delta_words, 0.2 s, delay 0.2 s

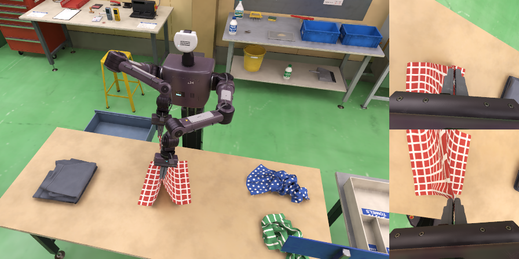R -187 1111 1041, -15 96 -23, -98 -18 -12, 2. L -149 1111 749, -22 91 -34, -96 -27 -9, 3. Base. Camera 2217, 1 72 70, 100 -1 0

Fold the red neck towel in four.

R left 51 up 43 near 28 tipnear 2 ccw 8 tipleft 6 close 2 L left 7 up 44 near 20 tipnear 1 ccw 7 tipleft 7 open 2 B500500500
